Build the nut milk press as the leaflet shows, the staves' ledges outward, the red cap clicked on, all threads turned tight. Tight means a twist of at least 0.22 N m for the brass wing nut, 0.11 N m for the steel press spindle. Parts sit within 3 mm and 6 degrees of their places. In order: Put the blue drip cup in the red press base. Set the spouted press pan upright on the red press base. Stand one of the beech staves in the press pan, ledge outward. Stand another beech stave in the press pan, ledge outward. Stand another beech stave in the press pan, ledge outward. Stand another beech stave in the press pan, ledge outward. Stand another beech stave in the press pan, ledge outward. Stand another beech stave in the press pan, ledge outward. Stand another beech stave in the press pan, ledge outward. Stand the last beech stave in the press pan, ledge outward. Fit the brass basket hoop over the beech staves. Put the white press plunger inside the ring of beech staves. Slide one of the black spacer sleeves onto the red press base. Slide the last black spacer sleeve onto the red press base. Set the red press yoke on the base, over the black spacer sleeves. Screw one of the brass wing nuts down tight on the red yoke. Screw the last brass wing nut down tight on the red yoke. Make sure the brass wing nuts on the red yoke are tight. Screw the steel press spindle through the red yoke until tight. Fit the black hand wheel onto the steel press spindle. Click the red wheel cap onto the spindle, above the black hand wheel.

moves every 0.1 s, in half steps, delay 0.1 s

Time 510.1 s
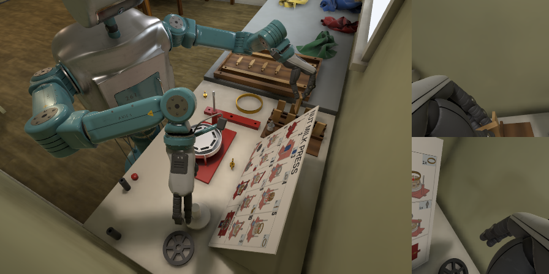C551 R485622304500600500488500401096t515488623i521605625m504606625e415586327 L572628396500591459401505513003t515463624i520446626m504444625e533623480

L431500486499582498500
L431500486497582500500
L431500486497582500500
L429500484496582498500
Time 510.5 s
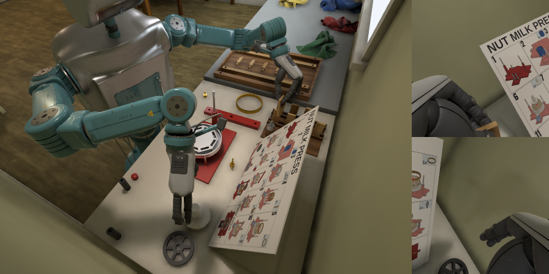C551 R485622304500600500488500401096t515488623i521605625m504606625e415586327 L557628393478592466426507567003t515463624i520446626m504444625e532624486

L428500483496582498500
L428500483496582498500
L428500483497582500500
L428500483497580500500
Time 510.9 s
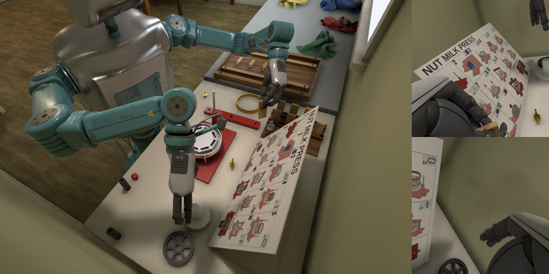C551 R485622304500600500488500401096t515488623i521605625m504606625e415586327 L541628390464591482477510597003t515463624i520446626m504444625e532626479

L427502484496580498500t501486496
L427504484496582498500
L427508484496582501500
L424510483496580501500e493484421
